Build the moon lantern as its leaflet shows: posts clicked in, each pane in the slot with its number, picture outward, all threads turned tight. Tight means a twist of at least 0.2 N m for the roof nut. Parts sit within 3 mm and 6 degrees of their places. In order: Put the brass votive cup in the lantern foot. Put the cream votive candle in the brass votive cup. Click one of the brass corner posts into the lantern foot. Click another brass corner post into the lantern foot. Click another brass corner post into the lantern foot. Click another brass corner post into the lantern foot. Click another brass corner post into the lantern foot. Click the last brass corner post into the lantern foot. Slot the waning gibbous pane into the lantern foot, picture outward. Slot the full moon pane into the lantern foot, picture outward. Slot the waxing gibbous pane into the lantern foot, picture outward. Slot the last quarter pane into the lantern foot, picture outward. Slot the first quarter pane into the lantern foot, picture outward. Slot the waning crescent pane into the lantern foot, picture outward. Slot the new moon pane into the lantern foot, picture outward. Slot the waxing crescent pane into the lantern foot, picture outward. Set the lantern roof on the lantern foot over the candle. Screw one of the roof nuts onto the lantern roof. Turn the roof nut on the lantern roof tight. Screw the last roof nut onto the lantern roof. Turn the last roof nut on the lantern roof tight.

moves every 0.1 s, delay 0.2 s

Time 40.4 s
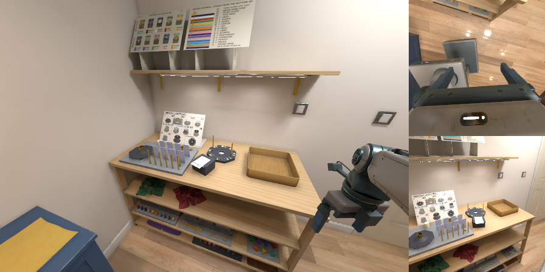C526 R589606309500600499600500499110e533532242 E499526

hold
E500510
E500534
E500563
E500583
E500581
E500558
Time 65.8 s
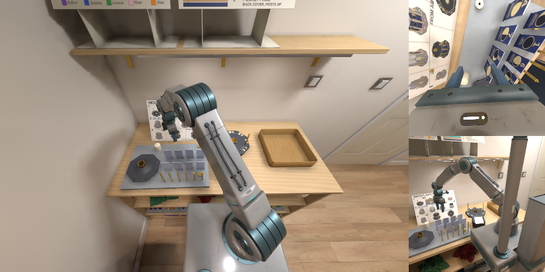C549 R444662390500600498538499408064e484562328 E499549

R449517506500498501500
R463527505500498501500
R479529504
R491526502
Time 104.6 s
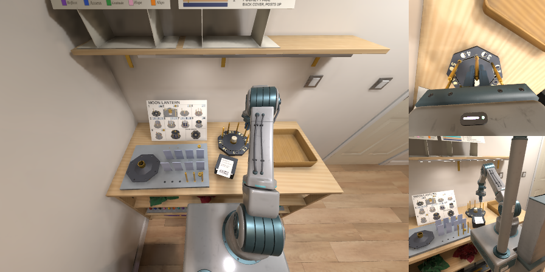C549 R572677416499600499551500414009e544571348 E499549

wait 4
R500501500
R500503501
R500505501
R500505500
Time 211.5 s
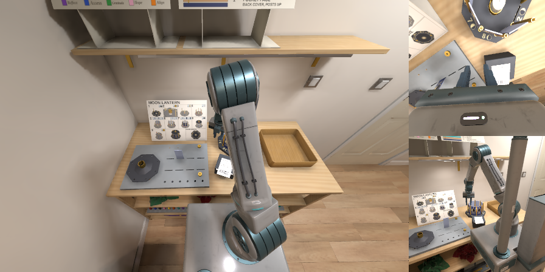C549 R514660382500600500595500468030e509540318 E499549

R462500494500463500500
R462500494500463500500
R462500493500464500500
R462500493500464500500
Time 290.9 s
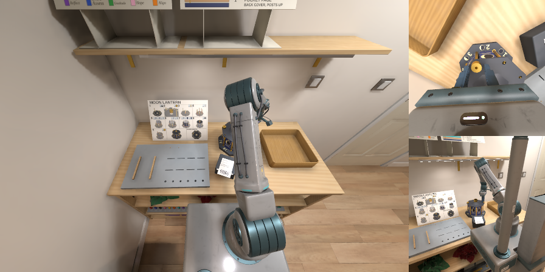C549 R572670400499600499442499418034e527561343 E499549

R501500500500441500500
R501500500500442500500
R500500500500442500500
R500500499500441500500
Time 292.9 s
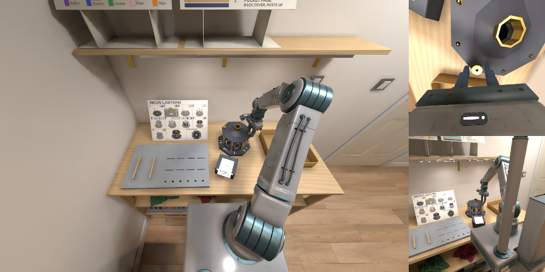C549 R572670400499600499458501591034e567557331 E499549

R501500500500445501500
R500501500500465500500
R500501500500490500483
R499500500500521500500
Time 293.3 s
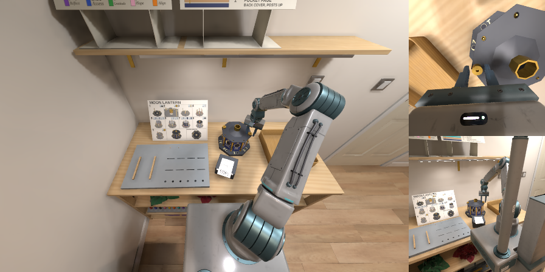C549 R572670400499600499409499541034e574560329 E499549

R500499499500545500500
R500499499500557499500
R500499500500559499493
R500499500500559499500
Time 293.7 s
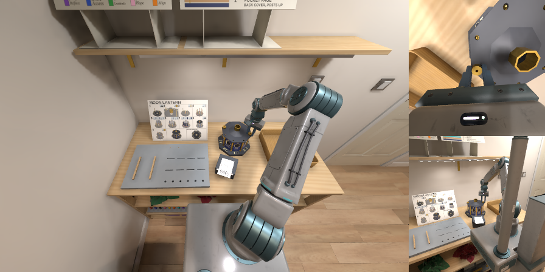C549 R572671400499600499440500580022e569558331 E499549

R500498500500559499500
R500498500500559499500
R500498500500559499500
R500498500500558499500
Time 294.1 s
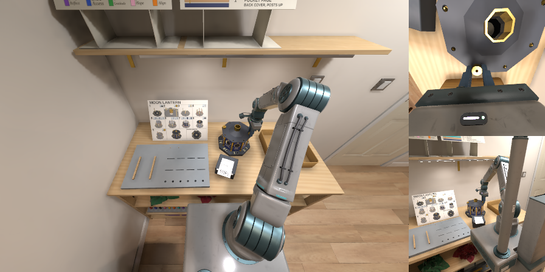C549 R572671400498600499519501598022e562556333 E499549

R500497500500558499500
R500497500500559499500
R500497500500559500500
R499497500500559500500
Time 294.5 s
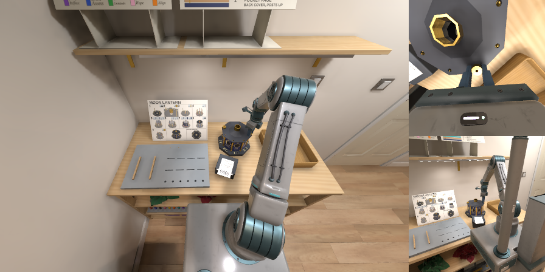C549 R572671400499600499591501542022e554556335 E499549

R499496500500558500500
R499496500500558500500e476502506
R499496500499559500500
R498496500500559500500
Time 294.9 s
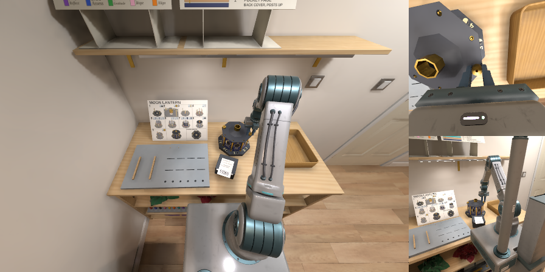C549 R572671399499600499596501471022e545556337 E499549

R498495501500558500500
R498495501500558500500
R498495501500559500500
R497495501500559500500
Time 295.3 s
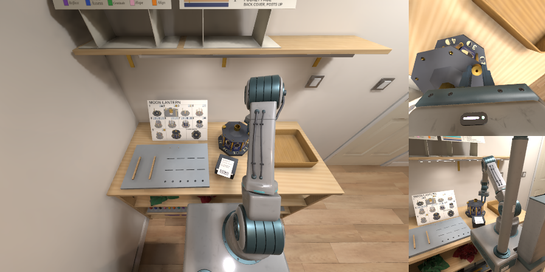C549 R572672399499600499533499406022e537558340 E499549

R497495501500558500500
R497495502500558500500
R497494502500558500500
R497494502500559500500
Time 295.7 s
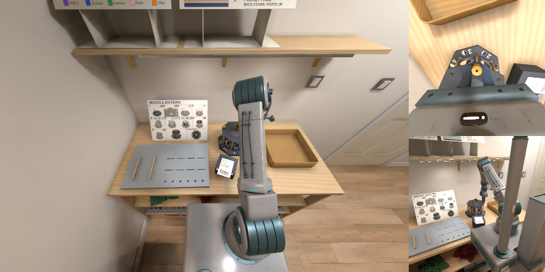C549 R572672399499600499461498408022e529561342 E499549

R496494502501559500500
R496494502501558500500
R496495501501558501500
R496495501501558501500e481511504
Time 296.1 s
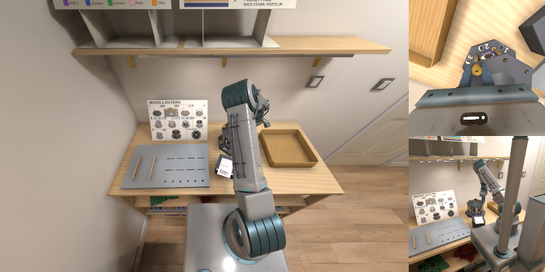C549 R572672399500600498406499467022e521565345 E499549

R496495501501555501500
R495494502500535501500
R496494501500514501500
R496495501
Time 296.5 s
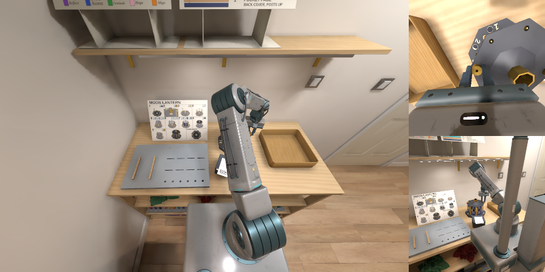C549 R572672399500600499407500537022e515570347 E499549

hold
R499499499500500500500
hold
hold
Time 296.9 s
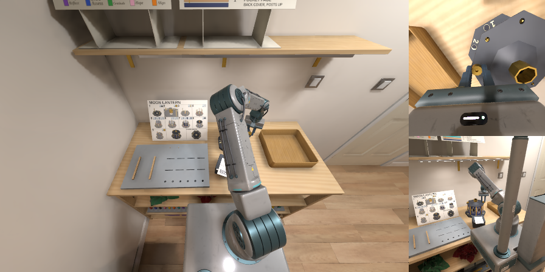C549 R573672399500600498408500540022e515570347 E499549

hold
hold
R499500500500500500500
hold
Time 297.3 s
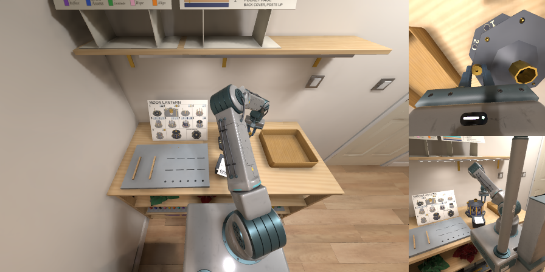C549 R573672399500600498409500540022e515570347 E499549

hold
hold
R500500500500500500500
hold
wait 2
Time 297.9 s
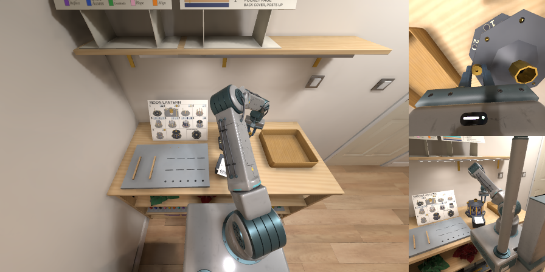C549 R573672399500600498409500542022e515570347 E499549

R498497501501475501512
R496495501501453501500
R497495500500442501500
R499499499500441500500
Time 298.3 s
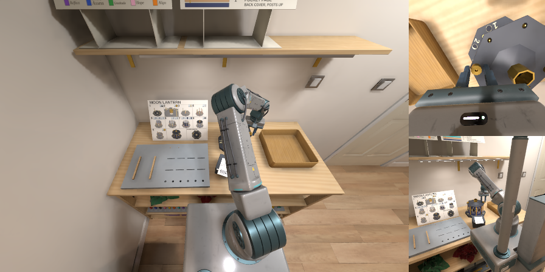C549 R572671400499600500401499511034e518567346 E499549

R501500500500441500500
R501500499500441500500
R501500499500442500500
R501501499500442500500
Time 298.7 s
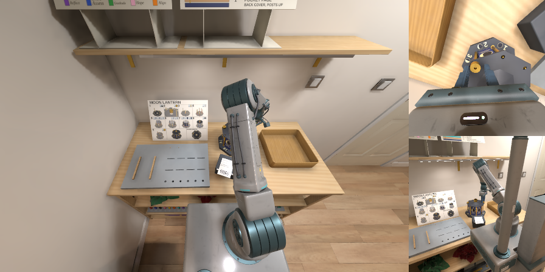C549 R572670400499600499433498426034e525562344 E499549

R501501499500441500500
R500500499500441500500
R500499500500442500500
R500500500500442500500
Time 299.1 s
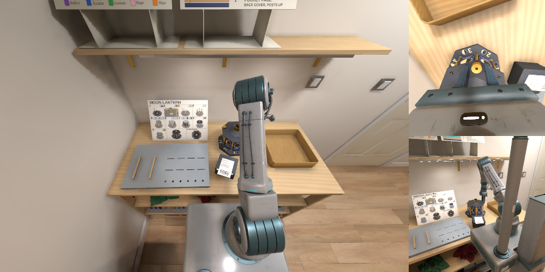C549 R572671400499600499499499400034e533559341 E499549

R501500500500441500500
R501501499500441500500
R501500499500442500500
R500500499500442500500
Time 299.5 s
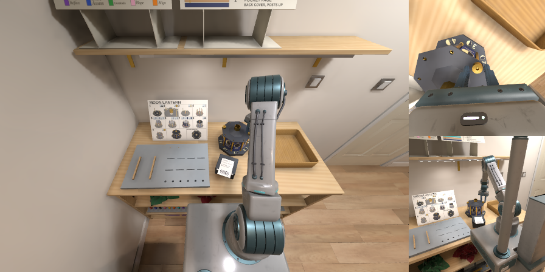C549 R572671400499600499580500441034e541556339 E499549

R500500500500441500500
R500501500500441501500
R501500500500442501500e517500496
R501500499500442500500
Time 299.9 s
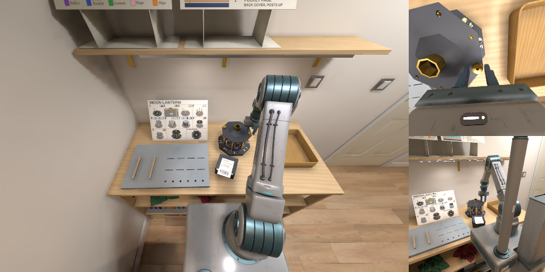C549 R572670400499600499600501510034e549555336 E499549

R500500499500441500500
R500501499500441500500
R501501500500442500500
R500501500500442500500
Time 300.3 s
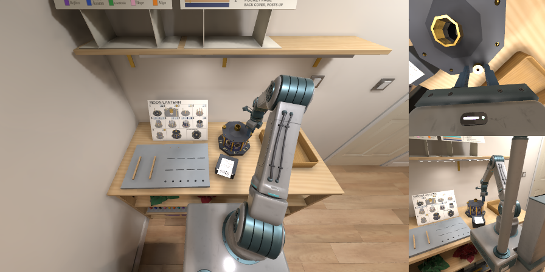C549 R572670400499600499559501580034e556555334 E499549

R500500500500441500500
R501500499500441501500
R501500499500442501500
R500501499500442501500
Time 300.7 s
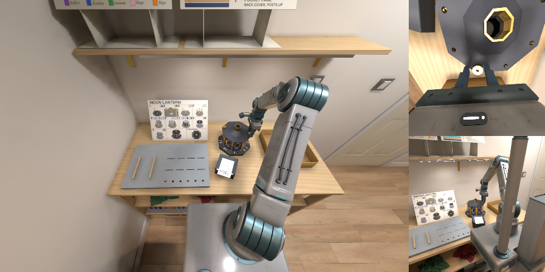C549 R572670400499600499480501598034e565557332 E499549

R499501500500441500500
R500501500500444500500
R500501500500462500500
R501502500500487501483
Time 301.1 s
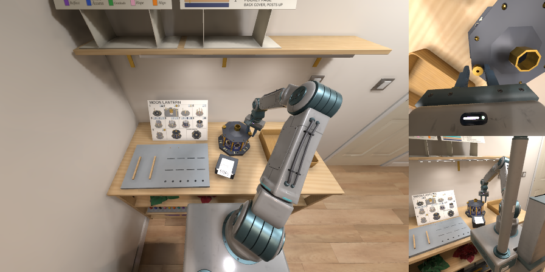C549 R572670400499600499414500552034e572559330 E499549

R500501500500518500500
R500500500500543500500
R499499500500556499500
R499499500500559499500
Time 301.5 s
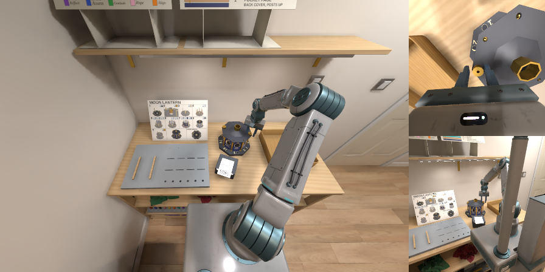C549 R572671400499600499423499564034e571559330 E499549

R502499499499559499500
R502498499500559499500
R502498499500559499500
R501498498499559499492
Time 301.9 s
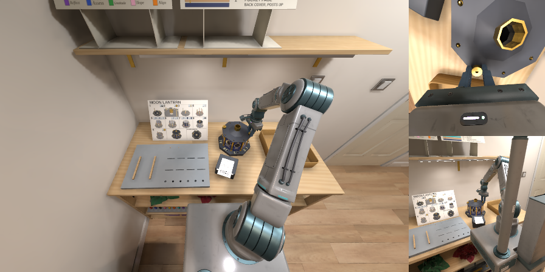C549 R572671400498600500496500600023e564557332 E499549

R501498498499559499500
R501498498499559499500
R500497498499558500500
R500497498499558500504
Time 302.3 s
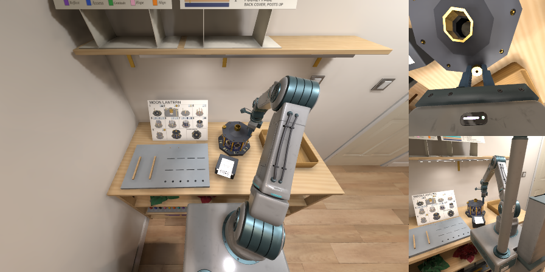C549 R572671400499600500572501570022e556556334 E499549

R500497497499559500500
R499497497499559500500
R499496497499559500500
R498496498499559500500e475502506
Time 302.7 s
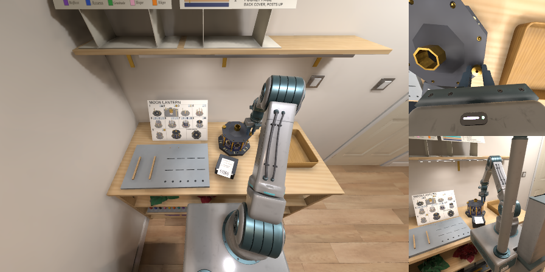C549 R572672400499600500599501483022e548556336 E499549

R497496498499559500500
R497496498499558500500
R496496498499558501500
R496495499500558501500
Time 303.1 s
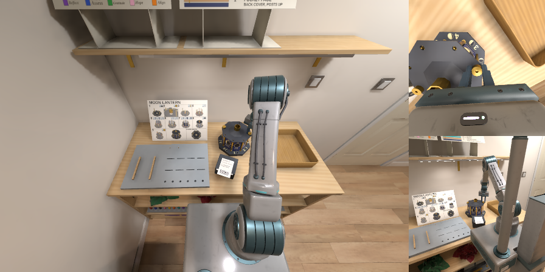C549 R572672400499600499562500422022e539557339 E499549

R495495499500559501500
R495495500500559501500
R495495500500558501500
R494495501500558501500
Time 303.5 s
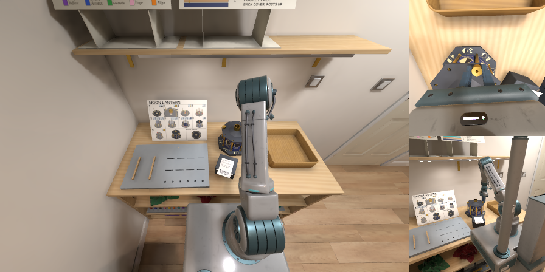C549 R572672399499600499483499401022e531560342 E499549

R494495501500558501500
R494494502500559501500
R494494502500558500500e478511505
R494494503501558500500e478511504
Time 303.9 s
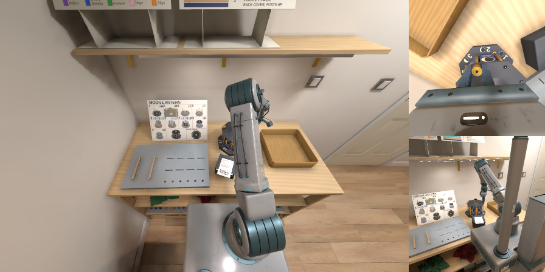C549 R572672399499600498415498447022e524564344 E499549

R494494503501558500500e480511504
R495495503501556501500e483510503
R495495502501538501500
hold
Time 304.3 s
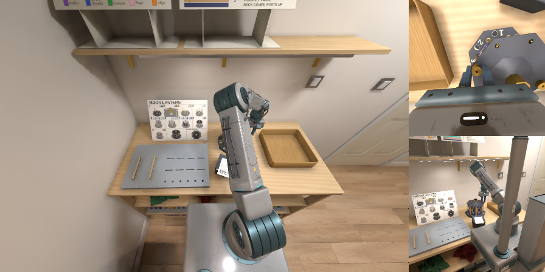C549 R572672399499600498403500526022e516569347 E499549

R495494502
hold
R499499499500500500500
hold
hold
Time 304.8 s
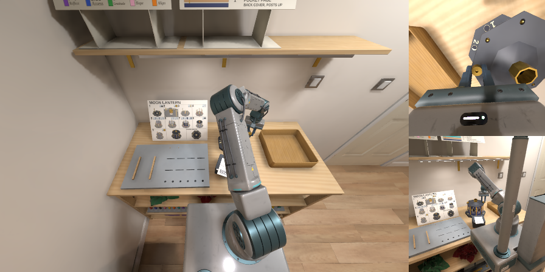C549 R573673399499600499408500540022e515570347 E499549

R498499500
R500500500500500500500 B500500500
hold
hold
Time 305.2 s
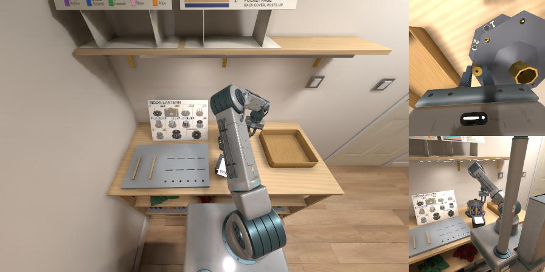C549 R573673399499600499409500540022e516571348 E499549

R499500500
hold
R498498500500486500512
R496496501501464501500
R496495502501447501500
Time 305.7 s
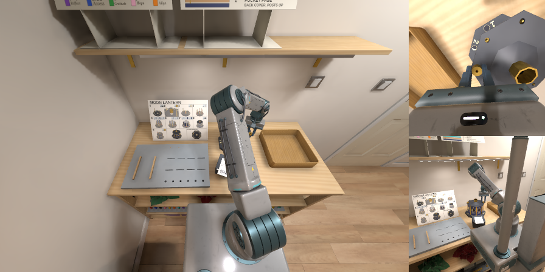C549 R573672399499600499406500535033e516570347 E499549

R499497501500442500500
R500498501500441499500
R500500499500441500500
R501500499500441500500
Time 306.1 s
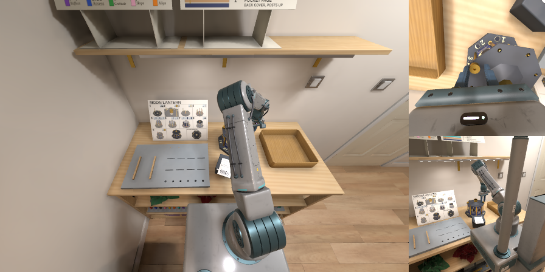C549 R572671400499600499409499458034e522564345 E499549

R502500499500442500500
R501500500500442500500
R500500499500442500500
R501500500500441500500
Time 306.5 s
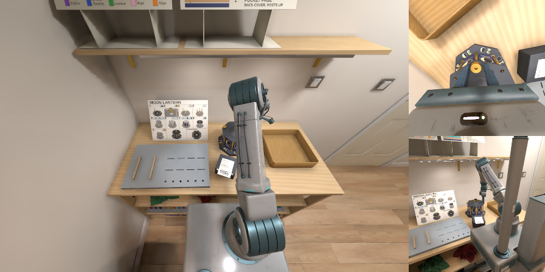C549 R572671400499600499470499405034e530560342 E499549

R501500499500441500500
R501500499500442500500
R500500500500442500500
R500500500500441500500
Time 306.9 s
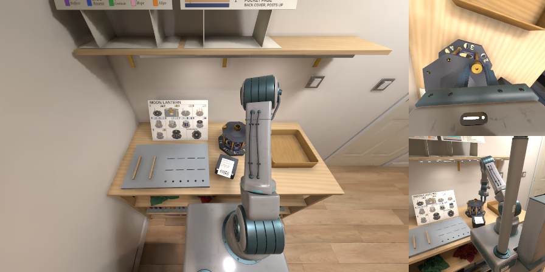C549 R572671399499600499551500414034e538557340 E499549

R500500500500441500500
R501500499500442500500
R501500499499442500500
R501501499499442501500e517500496
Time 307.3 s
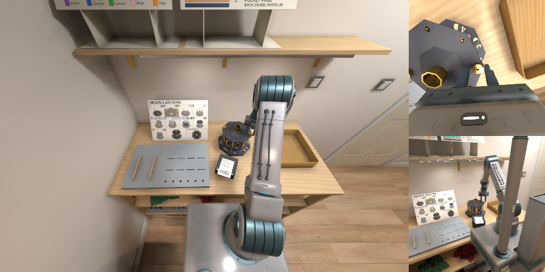C549 R572671400499600500598501480034e546556337 E499549

R500501500500441501500
R500501500500441500500
R500500499500441500500
R500500499500442500500
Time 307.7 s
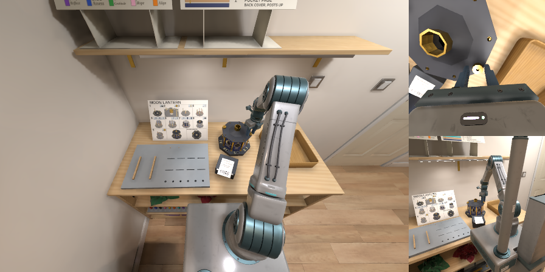C549 R572671400499600499580501560034e554556335 E499549

R501501499500442501500
R501501500500442501500
R500501500500441500500
R500500500500441500500
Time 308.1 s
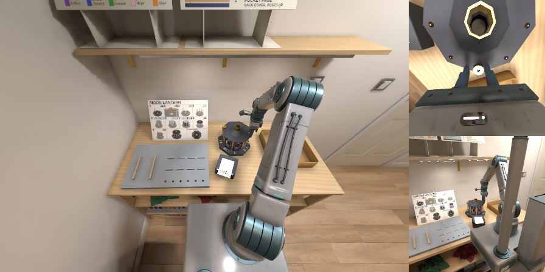C549 R572671399499600499510501600034e562557333 E499549

R500500499500441501500
R501501500500442501500
R500501500500442501500
R499501500500454500500
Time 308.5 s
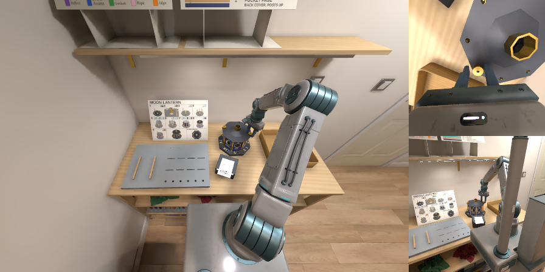C549 R572671400499600499432500574034e570559331 E499549

R500501499500476500500
R500500500500506500483
R500500500500534500500
R501499500500552499500
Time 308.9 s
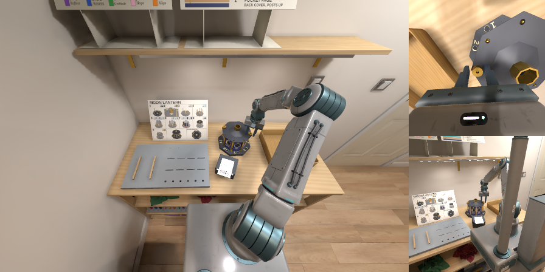C549 R572671400499600499410499544024e573560330 E499549

R501499500500559499500
R501499500500560499500
R502498499500560499490
R502498499500560499500
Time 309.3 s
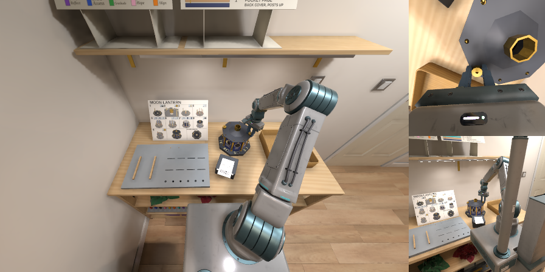C549 R571671400498600499467500594023e567558332 E499549

R502498498500560499500
R502497498499560499500
R502497497499560499500
R500497497499560499500
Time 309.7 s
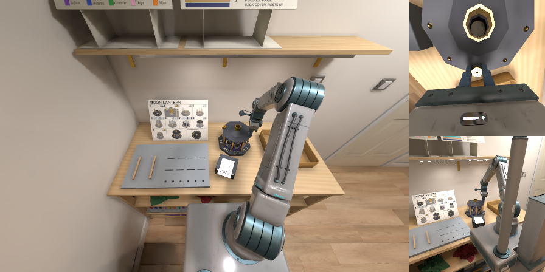C549 R572672400498600500548501588023e559556334 E499549

R500497497499560499500
R500496497499560500504
R499496496499559500500e475499505
R499496496499559500500e475500505
